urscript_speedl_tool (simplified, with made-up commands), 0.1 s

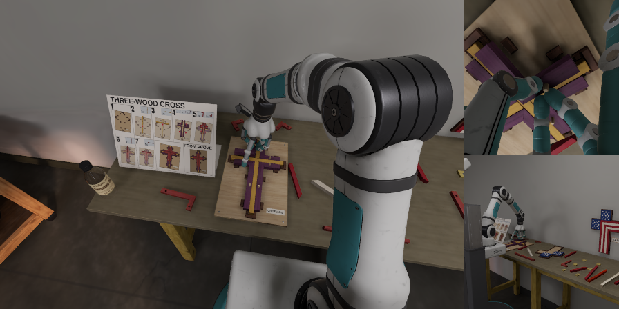R 86 647 534, -5 100 1, 99 5 -16, 8, tips 0 -12 146, 97 -31 142, 6 9 146, -7 10 145, -89 -29 145. Base. Camera 705, 0 80 61, 100 0 0

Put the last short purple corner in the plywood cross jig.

speedl(in_tool([0.005, 0.005, 0.018, 0.00, 0.00, 0.00]), a=5)
rq_move(255)
set_thumb([0.000, 0.000, 0.000])
set_index([0.000, 0.000, 0.000])
set_middle([0.000, 0.000, 0.000])
set_ring([0.000, 0.000, 0.000])
set_little([0.000, 0.000, 0.000])
set_base([0.000, 0.000, 0.00])
